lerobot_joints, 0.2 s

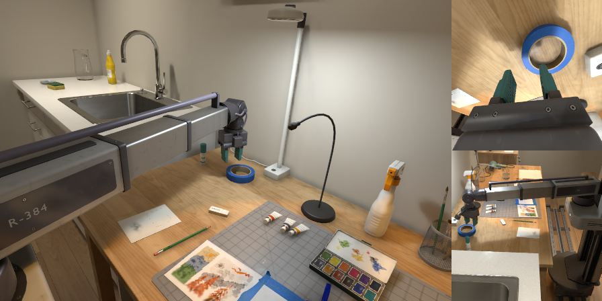R joints -16 181 181 0 -90 126, 782 206 92, 0 0 -100, 94 -34 0, 44. Torso joints 565. Camera 136 -388 502, 66 64 -40, 71 -70 5
{"j1.pos": -15.7, "j2.pos": 180.7, "j3.pos": 180.7, "j4.pos": -0.1, "j5.pos": -90.1, "j6.pos": 125.7, "grip.pos": 47, "t1.pos": 565.2}

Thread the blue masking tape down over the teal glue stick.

{"j1.pos": -15.7, "j2.pos": 180.7, "j3.pos": 180.7, "j4.pos": -0.1, "j5.pos": -90.1, "j6.pos": 125.7, "grip.pos": 47, "t1.pos": 537.3}
